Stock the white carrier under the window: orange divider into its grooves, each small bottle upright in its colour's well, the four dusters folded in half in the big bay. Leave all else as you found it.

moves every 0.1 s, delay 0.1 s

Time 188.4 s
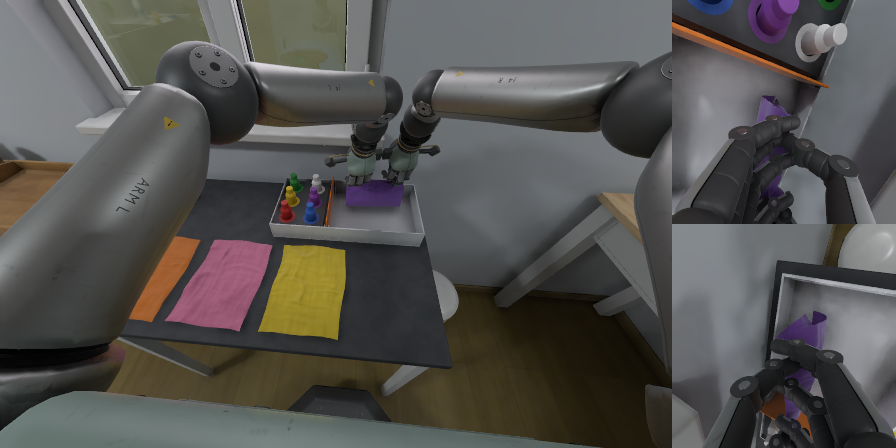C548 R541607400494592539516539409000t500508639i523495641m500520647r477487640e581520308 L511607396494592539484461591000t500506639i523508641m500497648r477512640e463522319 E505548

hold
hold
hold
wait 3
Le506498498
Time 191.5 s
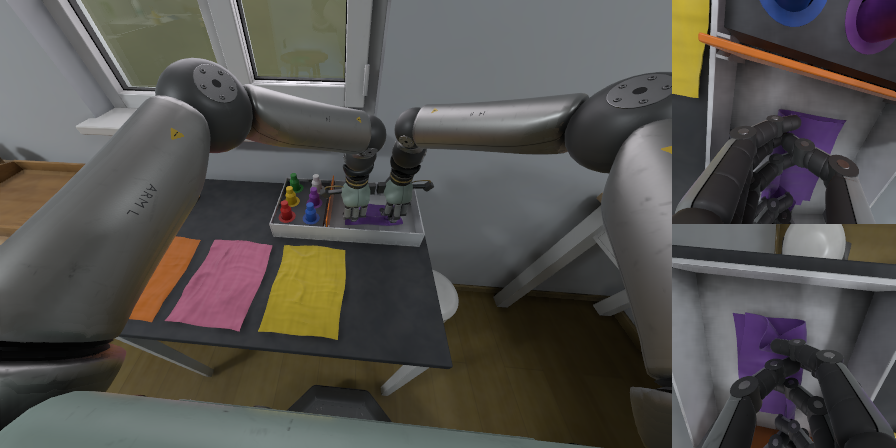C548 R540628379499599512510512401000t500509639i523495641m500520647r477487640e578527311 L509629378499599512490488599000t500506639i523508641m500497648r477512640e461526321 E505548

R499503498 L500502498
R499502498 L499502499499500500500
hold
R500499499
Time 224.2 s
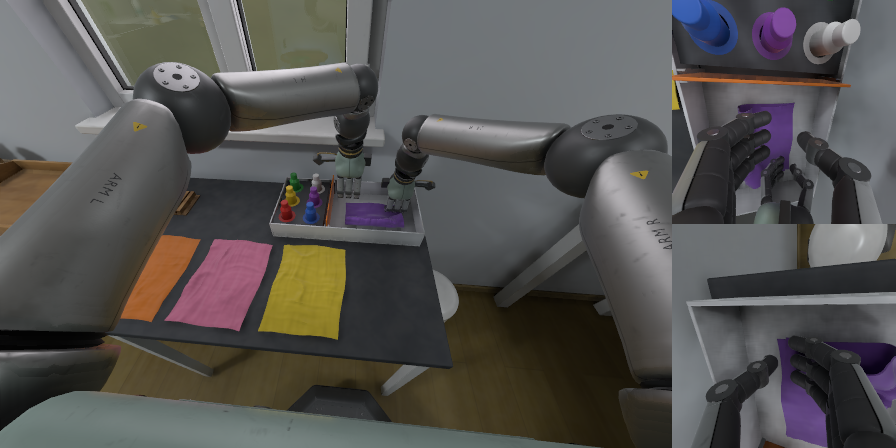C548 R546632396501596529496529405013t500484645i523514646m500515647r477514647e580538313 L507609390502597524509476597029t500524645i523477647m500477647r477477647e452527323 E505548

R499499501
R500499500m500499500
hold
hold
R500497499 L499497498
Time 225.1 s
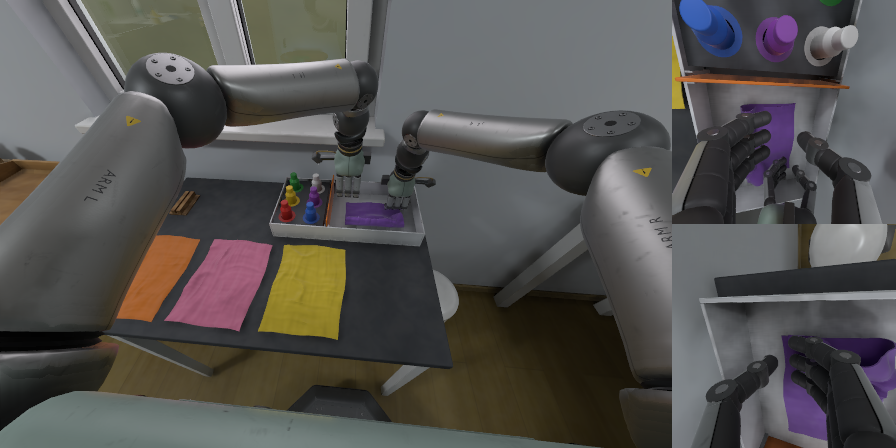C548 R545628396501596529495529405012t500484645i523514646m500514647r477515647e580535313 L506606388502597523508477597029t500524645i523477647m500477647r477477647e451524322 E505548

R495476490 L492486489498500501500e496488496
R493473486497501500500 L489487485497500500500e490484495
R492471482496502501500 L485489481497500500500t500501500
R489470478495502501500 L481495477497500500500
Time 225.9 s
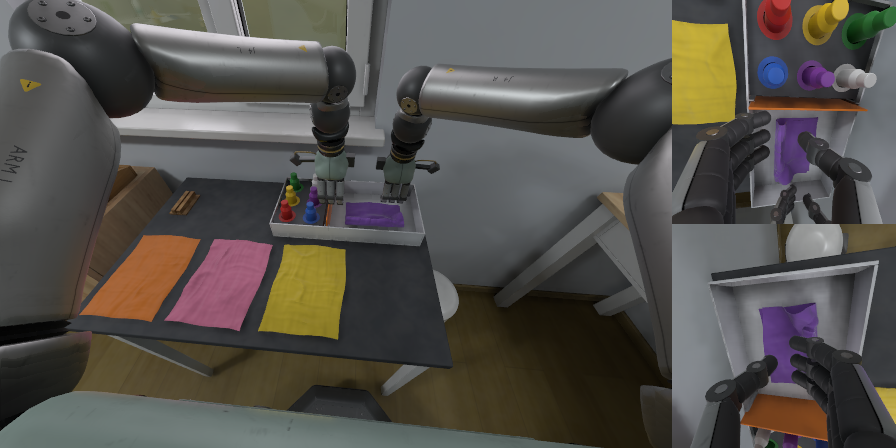C548 R536608379501598519492519402014t500483645i523516646m500515647r477515647e581521309 L492601371501599516508484598031t500525645i523476647m500476647r477476647e434514319 E505548

R474497468496500501500t500498500i500501500m500501500r500501500e492489498 L479502474496500500500t500501500m500499500e479490493
R473498467496500501500t500496500i500504500m500504500r500504500e491488498 L478502473496500501500
R474496467496500500500t500499500i500501500m500501500r500501500e490493500 L478501473496500501500i500499500r500499500
R473497467496500500500t500496500i500504500m500504500r500504500e488490499 L478501473497500500500
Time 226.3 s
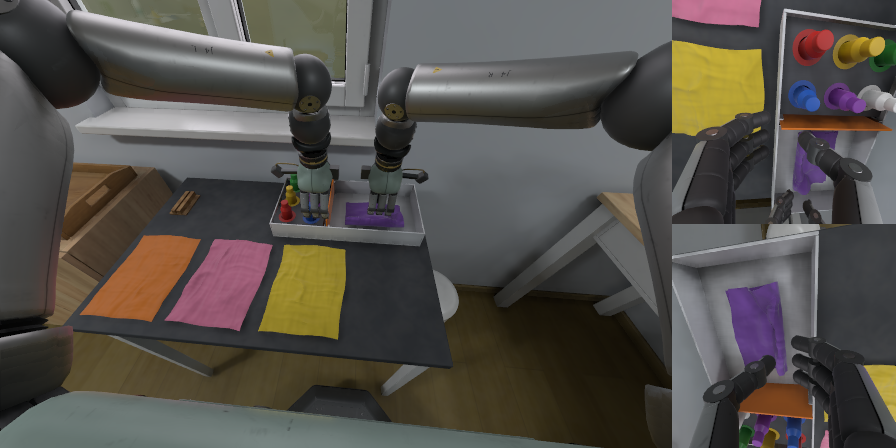C548 R524607364501599513492513401020t500480645i523518646m500518647r477518647e578517308 L483603359501599510508490599032t500526645i523476647m500476647r477476647e423510316 E505548

R474497468496500501500t500499500i500501500m500501500r500501500e487489498 L479502474497500500500
R474497467496500501500t500496500i500504500m500504500r500504500e488494500 L480504473496500501500
R474498468496500501500t500499500i500501500m500501500r500501500e488498502 L482507473496500501500
R476502468496500500500t500496500i500504500m500504500r500504500 L484511474497500500500
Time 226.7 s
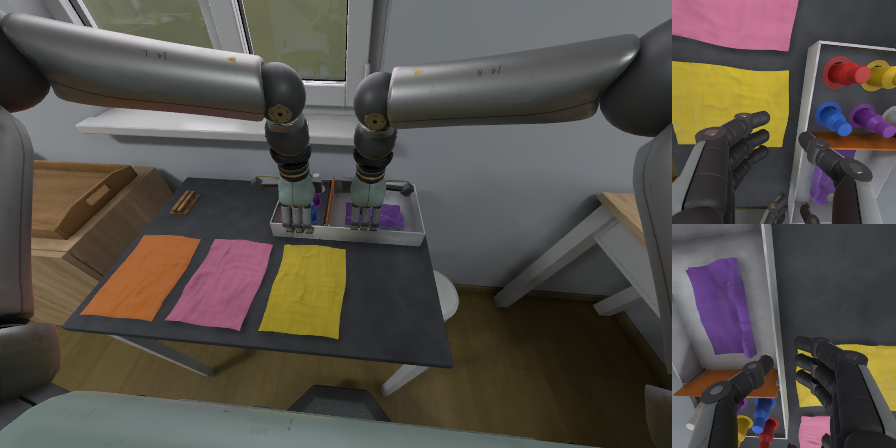C548 R513607351500600508491508401025t500478645i523521646m500521647r477521647e574513308 L475605348500600506508494599033t500526645i523475647m500475647r477475647e413511313 E505548

R476506467496500500500t500496500i500504500m500504500r500504500 L485515474497500500500
R479512468497500501500t500496500 L486516475497500501500
R482516468497500501500 L488518475497500501500
R484517470496500501500 L489517476497500500500
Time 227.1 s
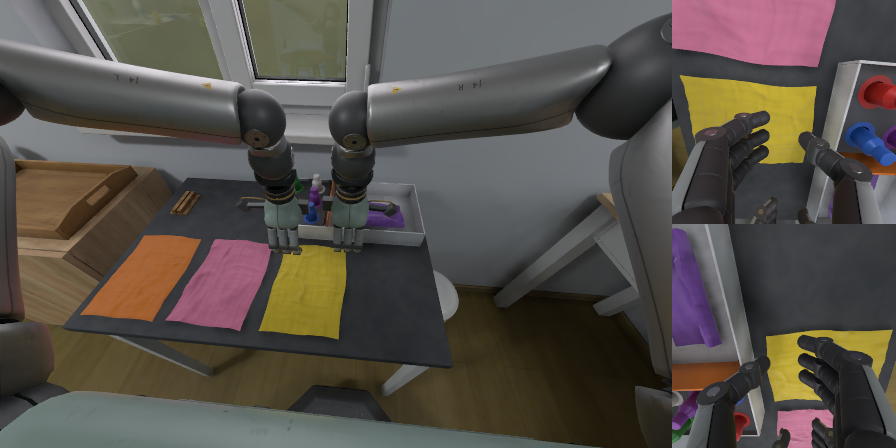C548 R503612336500600503491503400032t500474645i523525646m500524647r477524647e570516310 L469612337500600502508498600033t500526645i523475647m500475647r477475647e406515312 E505548

R485517472497500500500 L490516477497500500500
R486515475497500500500 L491514480
R488512478 L492511483498500501500
R491510482498500501500 L494509486e496503499
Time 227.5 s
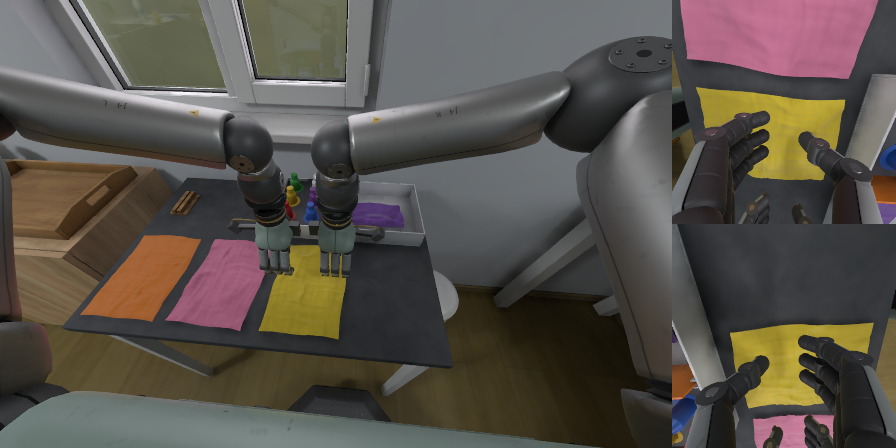C548 R497619326500600499491499400033t500474645i523525646m500525647r477525647e566521312 L465619328500600498508502600033t500526645i523475647m500475647r477475647e401519311 E505548

R494508486 L496507489499500500500
R496505491 L498504492
R498502494499500500500 L498502495
hold
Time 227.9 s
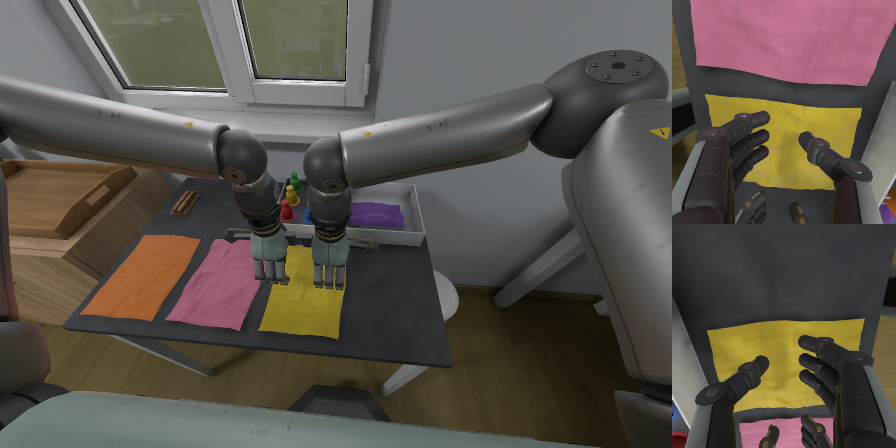C548 R495621322499600497491497400033t500474645i523525646m500525647r477525647e564523313 L463621325500600497508503600033t500526645i523475647m500475647r477475647e399519310 E505548

R501500499
R501500499
hold
hold
hold
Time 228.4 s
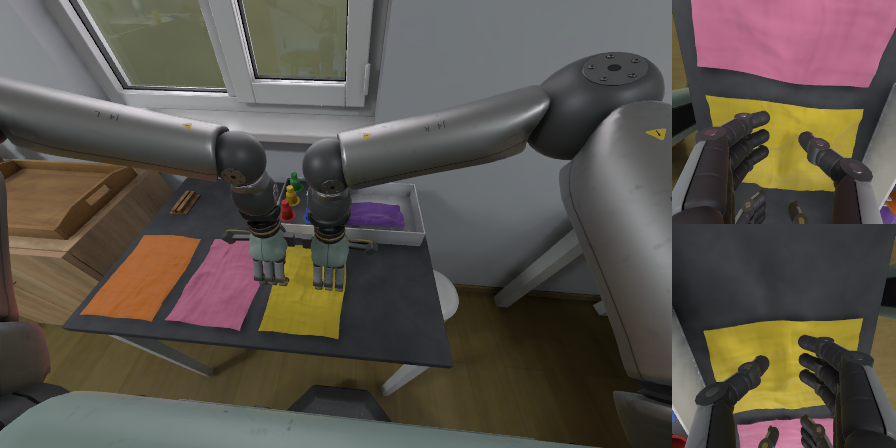C548 R495621321499600497491497400033t500474645i523525646m500525647r477525647e564523313 L463621325500600497508503600033t500526645i523475647m500475647r477475647e399520310 E505548

L502500499
hold
L502499499
hold
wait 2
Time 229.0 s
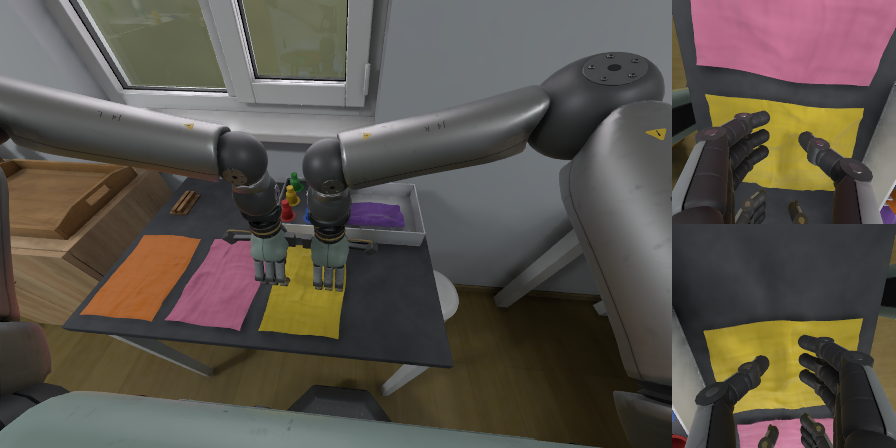C548 R495621321499600497491497400033t500474645i523525646m500525647r477525647e564523313 L463621325500600497508503600033t500526645i523475647m500475647r477475647e400520311 E505548

R501502499 L501502499
R502505499 L501505499
R502509498 L502509498
R502512497e499505502 L502511498
R502513497 L502513498
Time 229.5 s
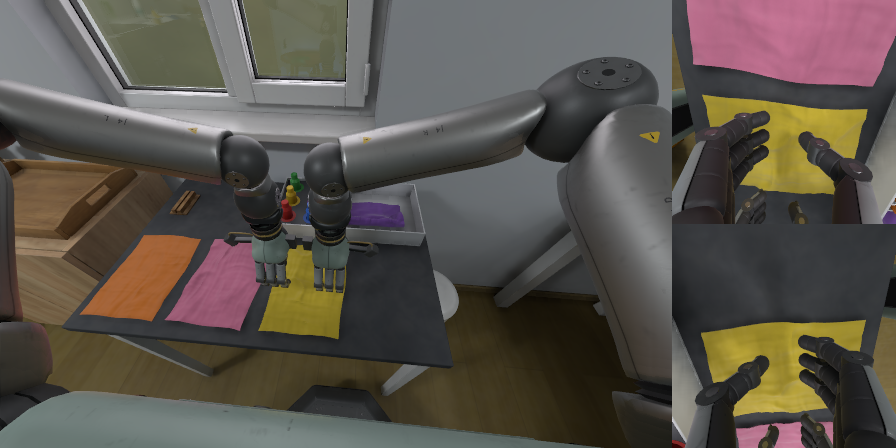C548 R495624321499600497491497400033t500474645i523525646m500525647r477525647e563525313 L464624325500600497508503600033t500526645i523475647m500475647r477475647e400522312 E505548

R501513497 L502513498
R501514497 L502513498
R502513498 L502513498
R502510497 L502510498
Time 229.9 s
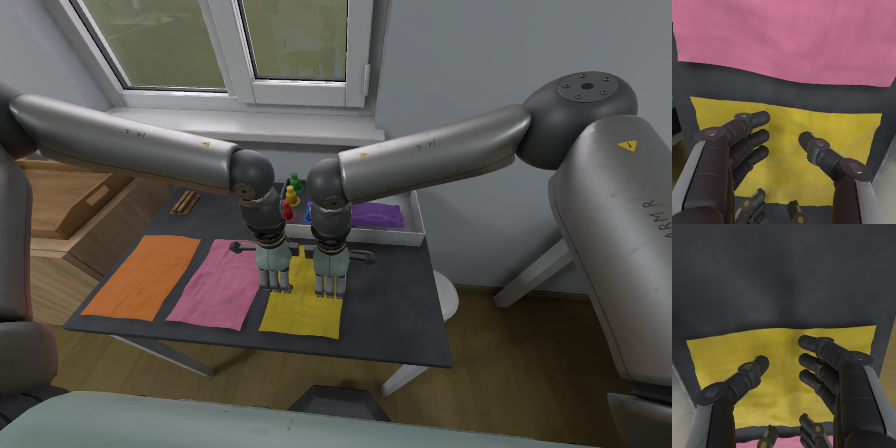C548 R496631320499600497491497400033t500474645i523525646m500525647r477525647e563529314 L464631324500600497508503600033t500526645i523475647m500475647r477475647e402526314 E505548

R501506498 L502506498
L501502499
R501500499
hold
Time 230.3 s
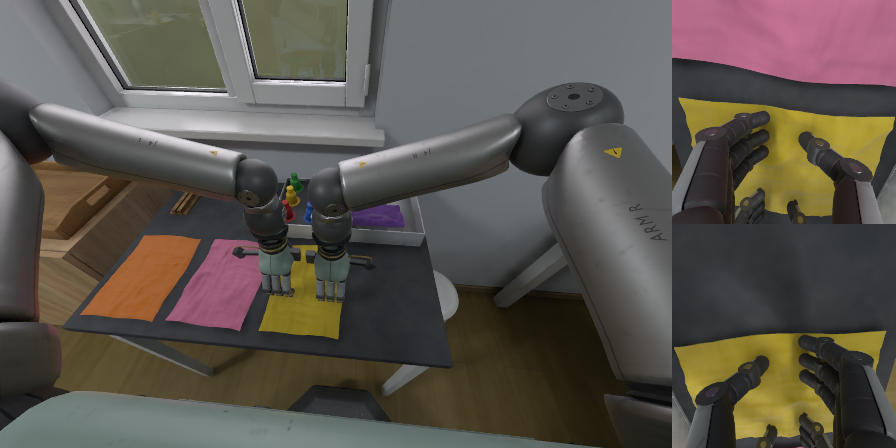C548 R496633320499600497491497400033t500474645i523525646m500525647r477525647e563530315 L465633324500600497508503600033t500526645i523475647m500475647r477475647e402527315 E505548

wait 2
L501500499
R500500499
R500501499 L500501499
R501501499 L500501499
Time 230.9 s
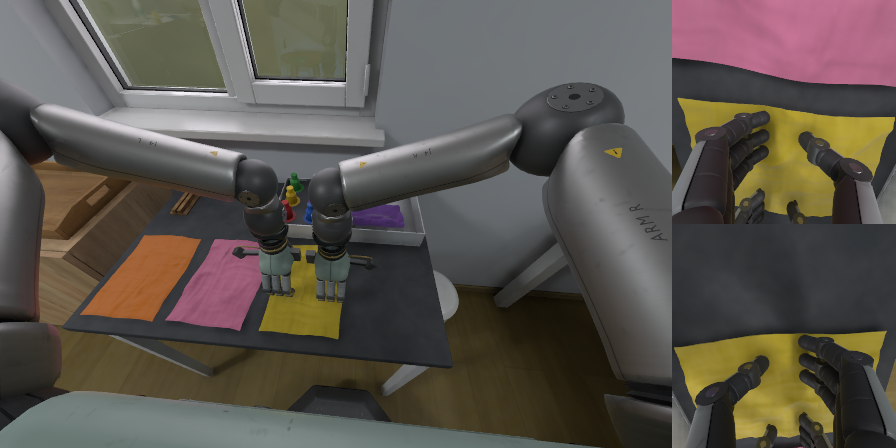C548 R496633320499600497491497400033t500474645i523525646m500525647r477525647e563530315 L465634324500600497508503600033t500526645i523475647m500475647r477475647e402527315 E505548

R501501499
L501500498
R501501499 L501501498
L501501499
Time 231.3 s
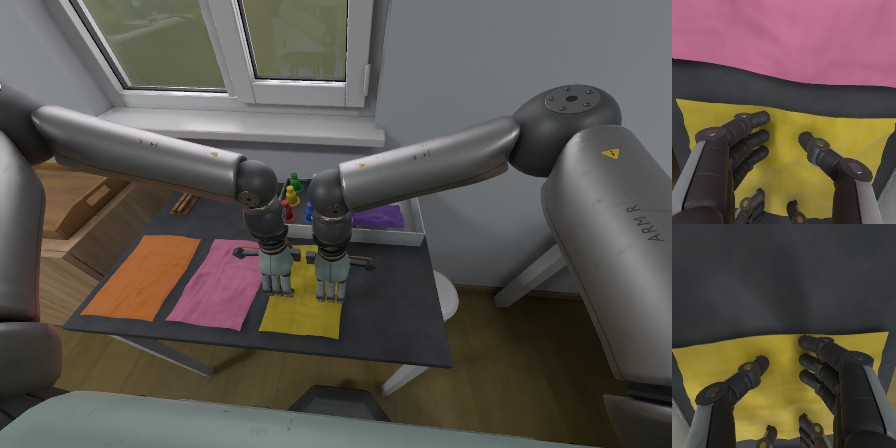C548 R496634320499600497491497400033t500474645i523525646m500525647r477525647e563531315 L465634324500600497508503600033t500526645i523475647m500475647r477475647e402528315 E505548

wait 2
R500500499 Lt500501500
L500500499
hold
R501501499t500499499 L501501499
hold
Lt500502500
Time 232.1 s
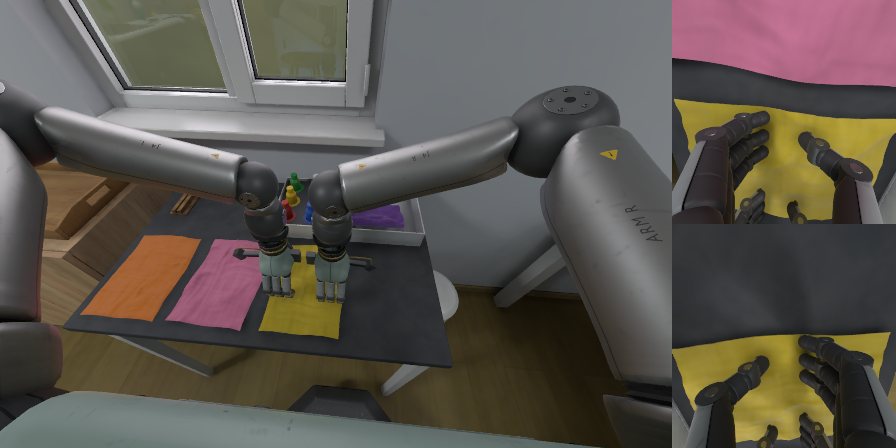C548 R496635320499600497491497400033t500473644i523525646m500525647r477525647e563531315 L465635324500600497508503600032t500526645i523475647m500475647r477475647e402528315 E505548

Rt500501500i500499500m500497500r500498500 L500500499t500499500i500502500m500503500r500503500
Rt500503501i500495500m500494500r500494500 Lt500496501i500505500m500506500r500506500
hold
Rt500504501i500495500m500494500r500494500 Lt500495500i500505500m500506500r500506500
Rt500505500i500495500m500494500r500494500 L501501498t500494500i500505500m500506500r500506500
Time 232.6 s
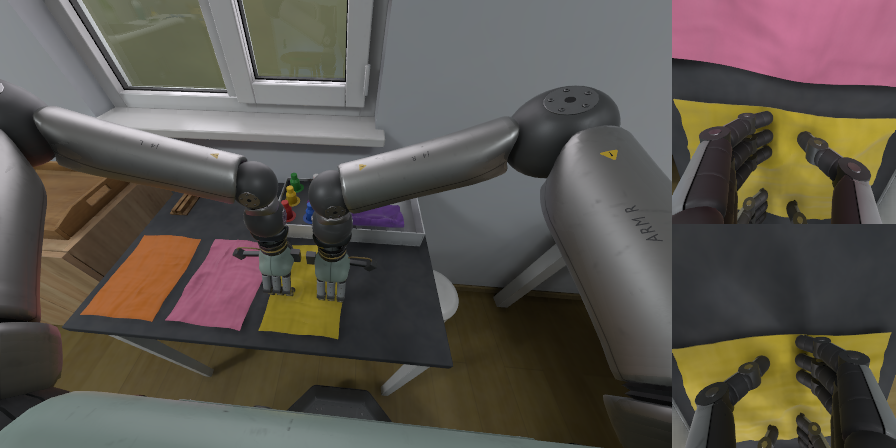C548 R496634320499600497491497400027t500475645i523521646m500519647r477519647e563531315 L464634324500600498508502600025t500524646i523480647m500481647r477481647e402528315 E505548

Rt500505500i500495500m500494500r500494500 Lt500493500i500505500m500506500r500506500
Rt500503500i500495500m500494500r500494500 Lt500498500i500505500m500506500r500506500
Rt500501499i500495500m500494499r500494499 L500501497t500499499i500505500m500506500r500506500
R500500497i500495500m500494499r500494499 L500501497i500505500m500506500r500506500
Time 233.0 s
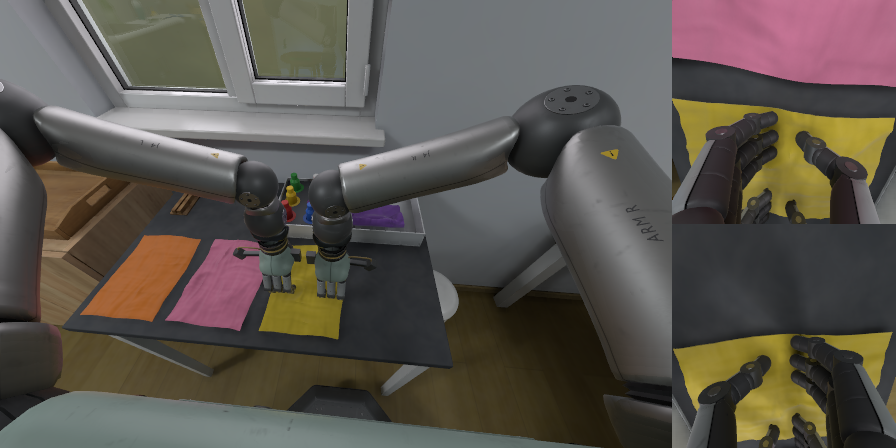C548 R496634320499600497491497400019t500476646i523515647m500512647r477513647e563531315 L465634324500600498508502600018t500523646i523485647m500488647r477488647e402528315 E505548

Ri500495500m500494500r500494500 Li500506500m500506500r500506500
Rt500501500i500495500m500495500 L500500498i500506499m500506499r500507499
Ri500495500m500495500r500496500 Li500506499m500506499r500507499
R501500499i500495500m500495500r500495500 Li500505500m500506500r500506500
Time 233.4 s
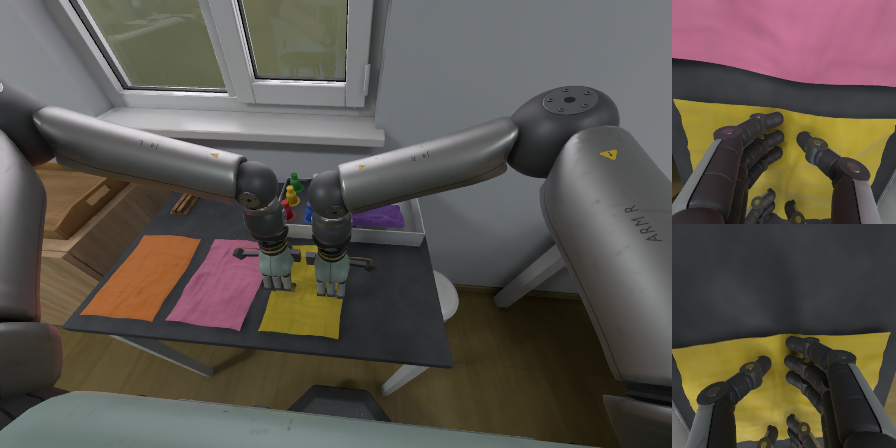C548 R496634320499600497491497400013t500476645i523510647m500506647r477507647e563531315 L464634324500600497508503600011t500524645i523492646m500494647r477495647e402528315 E505548

Ri500495500m500495500r500495500 L501501499t500499500i500504500m500505500r500505500
Ri500495500m500495500r500495500 Li500504500m500504500
Ri500494500r500496500 Li500505500
Ri500494500 Li500505500
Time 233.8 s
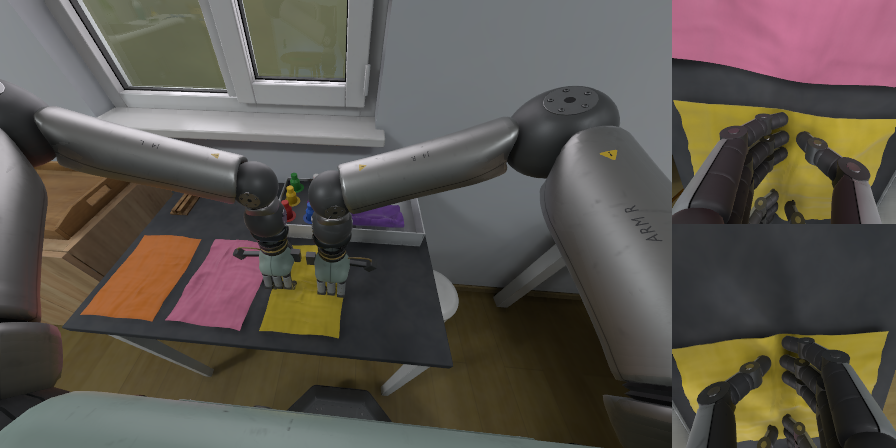C548 R496634320499600497491497400008t500476645i523506647m500501647r477502647e563531315 L465635324500600497508503600006t500523645i523496646m500499647r477499647e402528315 E505548

R501501500t500503499i500497498r500499499 Lt500495499i500501499m500502499r500502499
Rt500507498i500496497m500497498r500497498 Lt500491497i500502498m500504498r500504498
Rt500511497i500494497m500495498r500495498 Lt500487496i500503498m500506497r500506497
Rt500511497i500495498m500495498r500495498 L500500498
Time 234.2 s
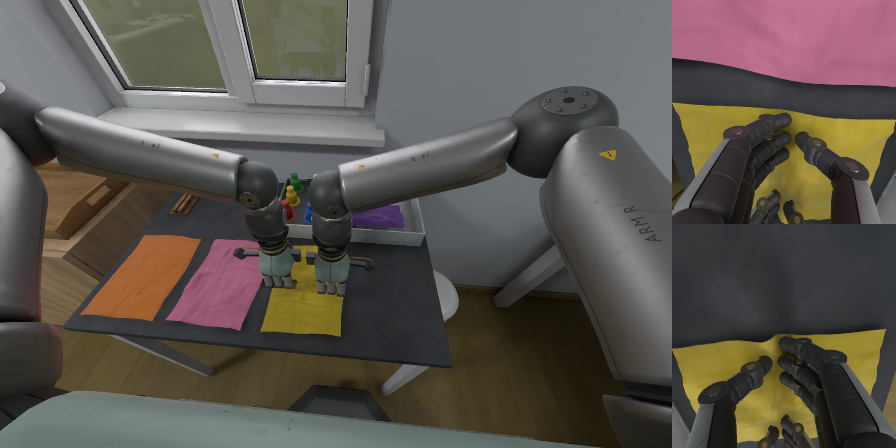C548 R496635320500600497491497400001t500480644i523502645m500498646r477499645e563531315 L465635324500600497508503600000t500518644i523500645m500502645r477503645e402528315 E505548

R501499499 L501499499t500502501i500498501m500498501r500497501
Rt500507498i500497499r500497499 Lt500501502i500499502
Rm500497498 L501499499t500499502
Ri500498500r500499500
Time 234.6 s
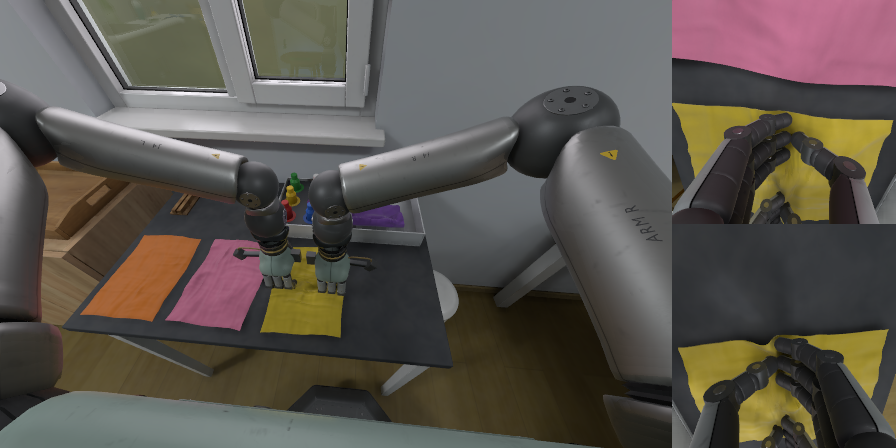C548 R496635320499600497491497400000t500486643i523498644m500499646r477495644e563531315 L465635324500600497508503600000t500517644i523499646m500500646r477501646e402528315 E505548

Ri500498500 Lt500496501r500499501
Lt500493500i500498500m500497500r500497501
R500499498t500502499i500503501m500499499r500504501 L500499499t500496500i500489500m500489500r500488501
R500497498t500492501i500518503m500512501r500518503 L500498498t500501499i500485500m500486500r500485500
R500495498501500500500t500483502i500532503m500524501r500530503 L500496497501500500500t500507499i500484500m500486500r500484500
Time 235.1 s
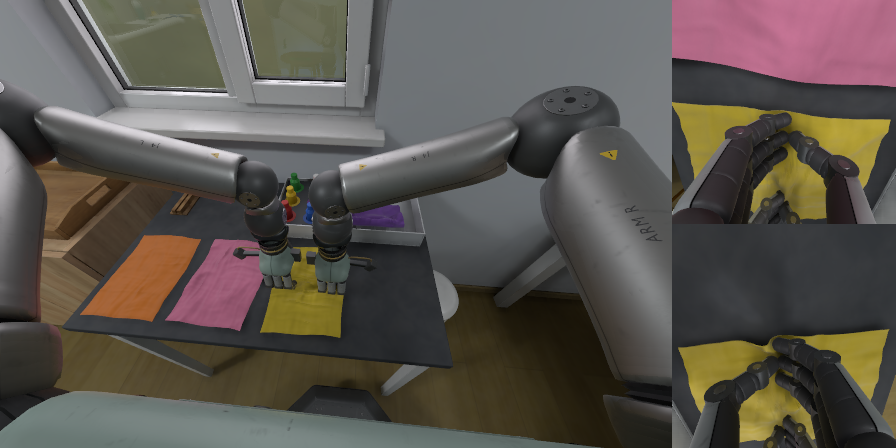C548 R496634320499600497491497400000t500486643i523498645m500500646r477496645e563531315 L464634324500600497508503600001t500513645i523495646m500494646r477495647e402528315 E505548

R500494498t500480502i500526501m500527500r500533501 L501494497t500511500i500486500m500486500r500486500
R500494498i500518500r500523500 L501494498t500513500i500487500m500487500r500487500
R500495498501500500500i500512500m500516500r500514500 L501495499t500513500i500487500m500487500r500487500
R501496499i500508500m500509500r500507500 L501496499t500513500i500487500m500487500r500487500
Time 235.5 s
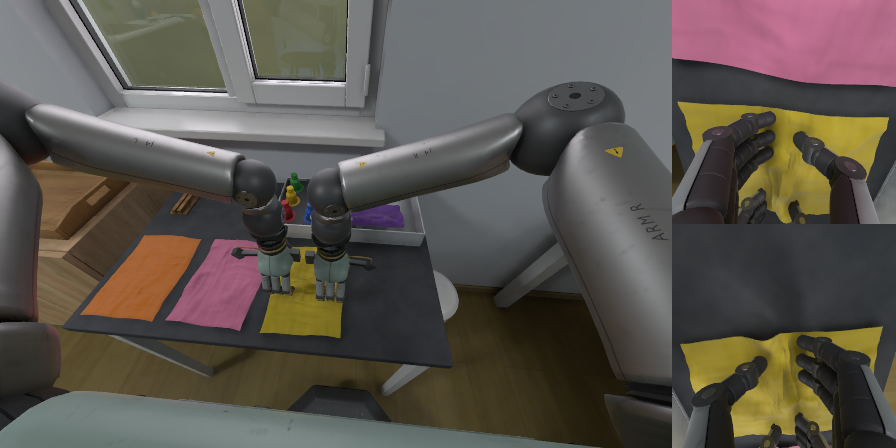C548 R496632320499600498491498400040t500468645i523526647m500526646r477528647e563529315 L464632324500600498508502600027t500523645i523478646m500479646r477478647e402527314 E505548

R501498499 Lt500510500
Lm500494500
hold
hold
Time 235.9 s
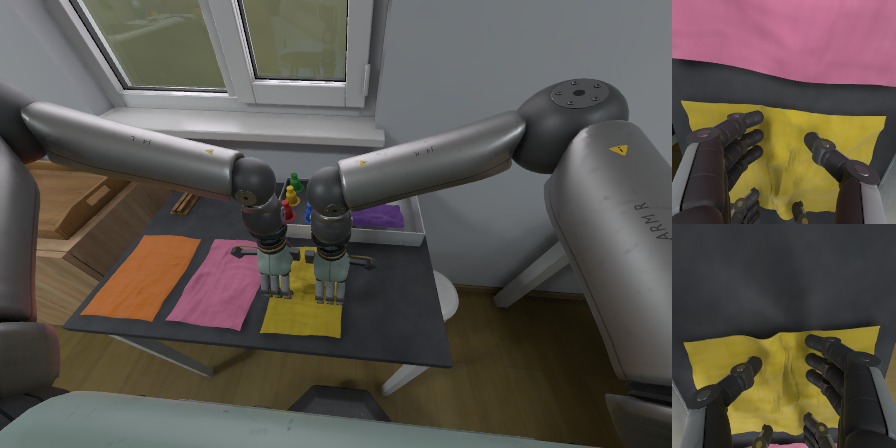C548 R496632319499600498491498400050t500465645i523533647m500533647r477533647e563529314 L464632324500600498508502600049t500534645i523467647m500468647r477467647e402526314 E505548

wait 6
R500501499 L500501498
R500502498 L500502497
R500503497 L501503497
R500504496 L501504497
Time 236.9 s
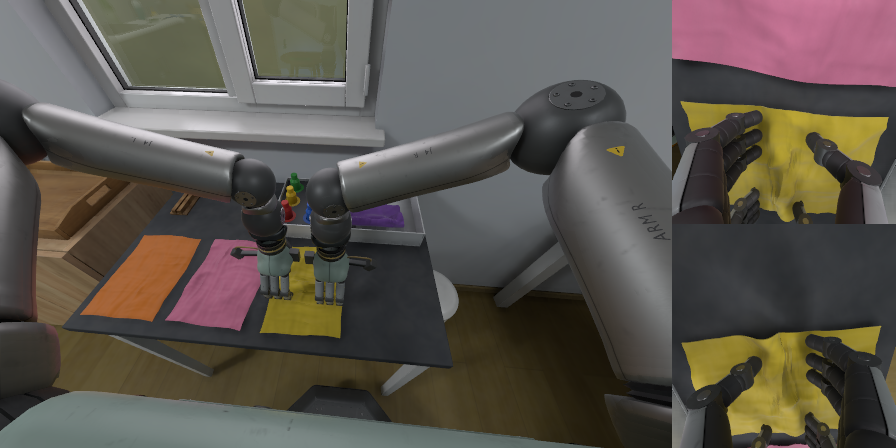C548 R495633319500600498491498400050t500465645i523533647m500533647r477533647e563530315 L464633323500600498508502600049t500535645i523467647m500467647r477467647e402527314 E505548

R500504497 L501504496
R500503497
L501501498
hold
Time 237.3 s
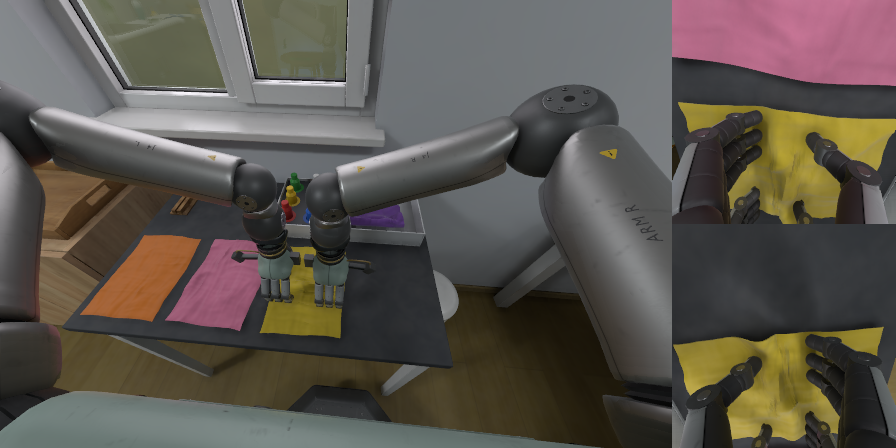C548 R495634318500600498491498400050t500465645i523533647m500533647r477533647e562531315 L465634322500600498508502600049t500535645i523467647m500467647r477467647e402528315 E505548

hold
L500499499
hold
R501500499 L500500499
R501501499 L501501499
R501502499 L501501499
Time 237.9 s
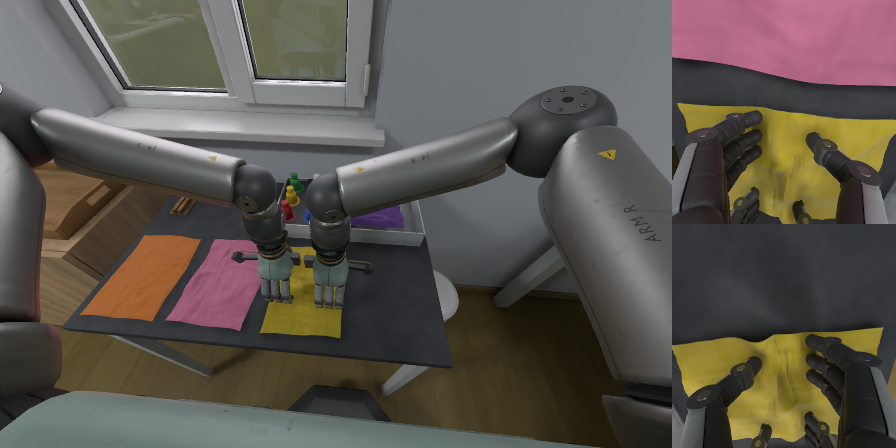C548 R495635318499600498491498400050t500465645i523533647m500533647r477533647e562531315 L465635322500600498508502600049t500534645i523467647m500467647r477467647e402528315 E505548

R501502499 L501502499
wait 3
Ri500501500
hold
Rt500500501
Lt500501501
hold
hold
Rt500503500i500497500m500497500r500496500 Lt500497500i500503500m500503500r500504500
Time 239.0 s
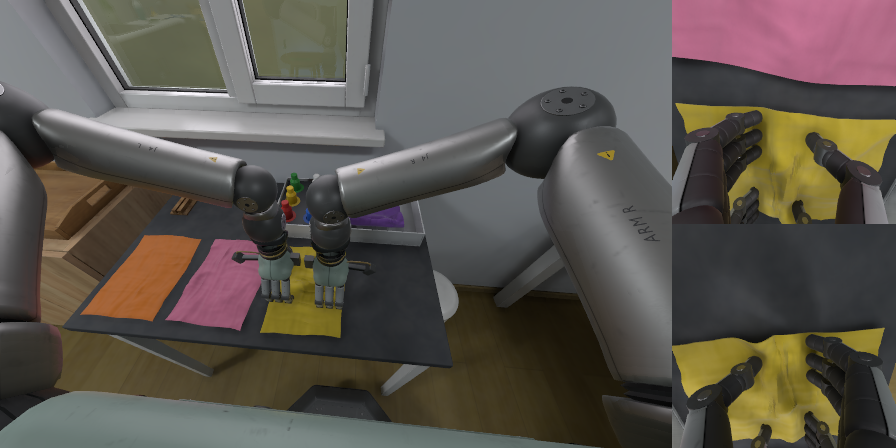C548 R495635319499600499491499400049t500466645i523533647m500533647r477533647e562531315 L465635323500600499508501600049t500534645i523467647m500467647r477467647e402528315 E505548

R501501499t500505500i500495500m500495500r500495500 L501501499t500495500i500505500m500505500r500505500
Rr500495500 Lr500505500
Rt500505500i500495500m500495500r500495500 Lt500495500i500505500m500505500r500505500
Rt500506500i500495500m500495500r500495500 Lt500495500i500505500m500505500r500505500
Rt500501500i500495500m500495500r500495500 Lt500498500i500505500m500505500r500505500
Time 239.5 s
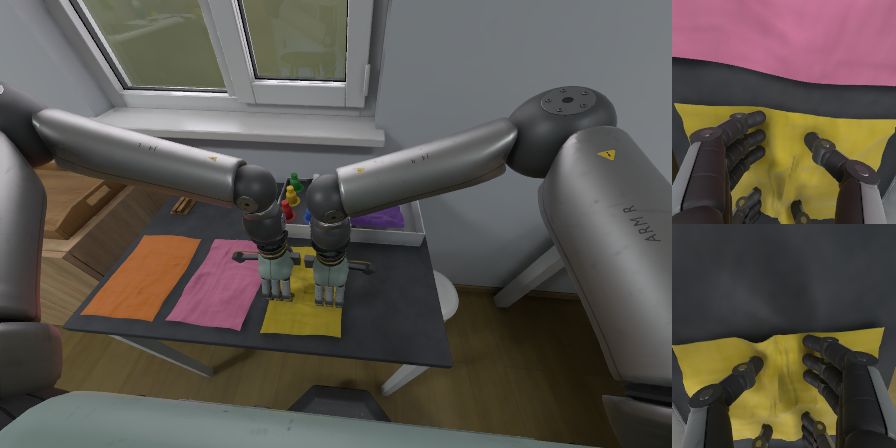C548 R495635319499600499491499400043t500467645i523528647m500527647r477528647e562531315 L465635323500600499508501600042t500532645i523472647m500473647r477473647e402528315 E505548

R501502498i500495500m500495500r500495500 Lt500499500i500505500m500505500r500505500
Ri500495500m500495500r500495500 Li500505500m500505500r500505500
Ri500495500m500495500r500494500 Li500505500m500505500r500505500
R501501498i500495500m500495500r500494500 Lt500499500i500505500m500505500r500505500
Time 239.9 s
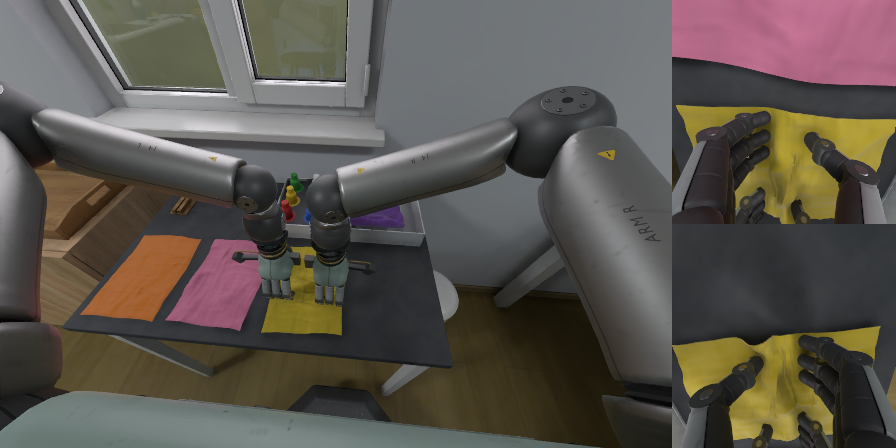C548 R495635319499600499491499400037t500467645i523524647m500522647r477522647e562531315 L465635323500600499508501600037t500533645i523478647m500478647r477478647e402528315 E505548

Ri500494500m500495500r500494500 Li500505500m500505500r500505500
Ri500494500m500495500r500494500 Lt500499500i500505500m500505500r500505500
R501502499t500501500i500494500m500495500r500494500 Li500505500m500505500r500505500
Ri500493499m500495500r500494500 Li500505500m500505500r500505500
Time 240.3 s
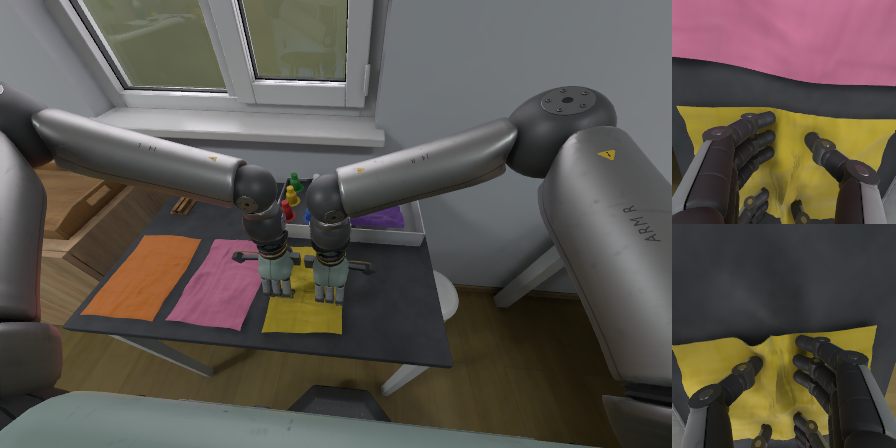C548 R495635318500600498491498400032t500466645i523521647m500516647r477516647e562531315 L465635323500600499508501600031t500533645i523483647m500484647r477484647e402528315 E505548

Ri500498499m500495500r500494500 L500502498t500499500i500505500m500505500r500505500
R501501500m500495500r500494500 Li500505500m500505500r500505500
R501501500500500500500m500495500r500494499 Lt500499500i500506500m500505500r500505500
Rm500495500r500494500 Lt500499500m500505500r500506500
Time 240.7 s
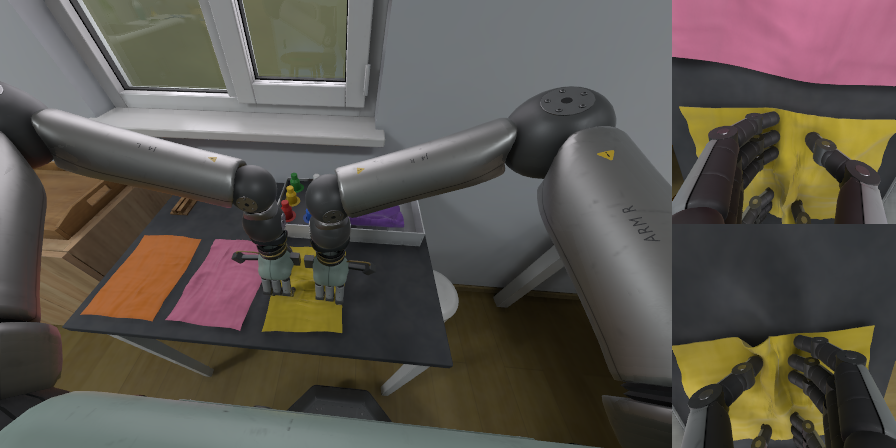C548 R495635319500600498491498400026t500467645i523520647m500511647r477509647e562531315 L464635322500600499508501600027t500534645i523486647m500489647r477489647e402528315 E505548

R501502499m500495500r500494500 L501501499500501500500i500502499m500505500r500506500
Rm500495500r500495500 Lt500499500m500506500r500506500
Rm500495500r500494500 Lm500506500r500506500
Rm500494500r500498499 Lm500506500r500502500
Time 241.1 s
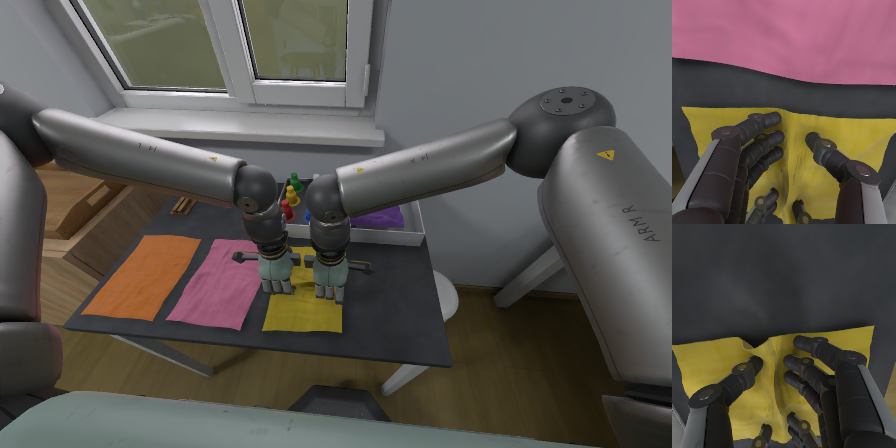C548 R495635319499600499491498400021t500466645i523519646m500505647r477505647e562531315 L465635322500600499509501600021t500534645i523488647m500495647r477494647e402528315 E505548

R501501500t500506499i500498500m500498499r500496498 L500502500t500494499i500503499m500502499r500504498
Rt500514496i500493498m500495497r500492496 Lt500485497i500507498m500505497r500508496
Rt500522494i500489497m500492495r500489495 Lt500478494i500511496m500508495r500512494
R501501498t500522493i500489496m500491495r500490495 L500501498t500478493i500510496m500509495r500511495
